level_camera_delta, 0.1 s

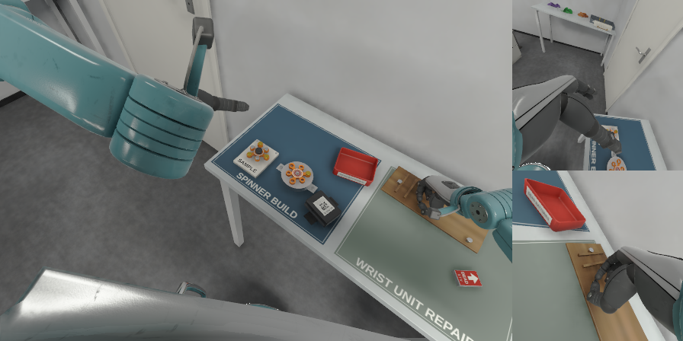R 443 616 301, 0 100 0, 16 0 99, 1, tips 18 34 106, 19 56 108, 6 43 69. L -75 290 324, 48 59 65, 87 -29 -39, 96, tips 15 12 123, 21 -106 124, 4 -106 125. Base. Camera 626, 0 83 55, 100 0 0

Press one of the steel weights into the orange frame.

R500501500500500500499t499502499i500496498m500500497 L500500500 B500500500
